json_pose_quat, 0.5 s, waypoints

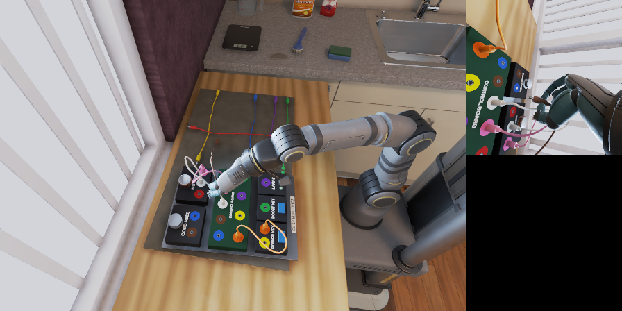R 542 165 1044, 52 -29 -81, 62 77 12, 2, tips 14 28 90, 17 47 91, 5 37 53. Base. Camera 448 507 1623, 9 -61 -79, -99 -14 -1
{"arm": {"position": [0.542, 0.165, 1.044], "rotation": [0.308, 0.332, 0.890, -0.046], "gripper": 0.002, "thumb": [0.014, 0.028, 0.090], "index": [0.017, 0.047, 0.091], "middle": [0.005, 0.037, 0.053]}, "base": [0.000, 0.000, 0.000]}

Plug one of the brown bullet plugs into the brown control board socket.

{"arm": {"position": [0.536, 0.201, 0.982], "rotation": [0.390, 0.239, 0.883, -0.103], "gripper": 0.000, "thumb": [0.015, 0.033, 0.088], "index": [0.017, 0.041, 0.088]}}
